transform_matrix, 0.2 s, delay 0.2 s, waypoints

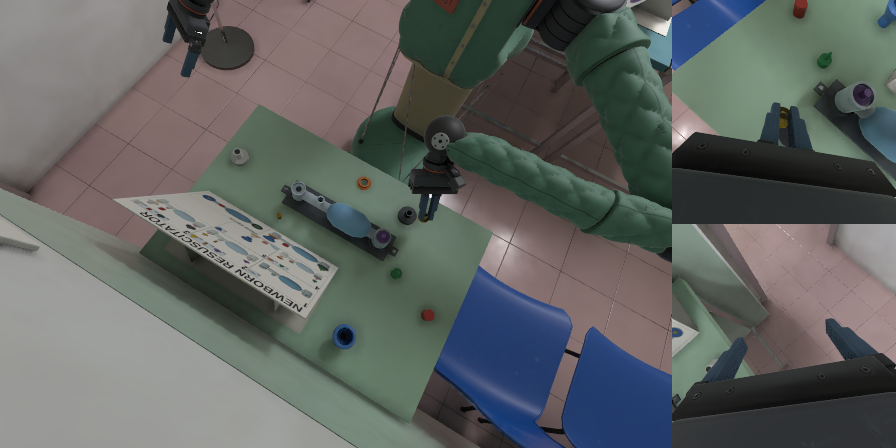R 660 -525 979, 56 -27 -79, -43 -90 0, 110. L 605 220 876, 51 37 -78, 58 -81 -1, 12. Base. Camera 981 137 1630, -28 -12 -95, -57 82 6
right matrix: 0.709 -0.434 0.556 0.660 -0.340 -0.901 -0.270 -0.525 0.618 0.003 -0.786 0.979; gripper: 0.110
left matrix: 0.636 0.583 0.506 0.605 0.451 -0.813 0.370 0.220 0.627 -0.007 -0.779 0.876; gripper: 0.012
base: 0.000 0.000 0.000

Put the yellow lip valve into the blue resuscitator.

right matrix: 0.706 -0.434 0.560 0.660 -0.341 -0.901 -0.268 -0.524 0.621 -0.001 -0.784 0.978
left matrix: 0.744 0.307 0.593 0.641 0.235 -0.952 0.197 0.134 0.625 -0.007 -0.781 0.891; gripper: 0.000
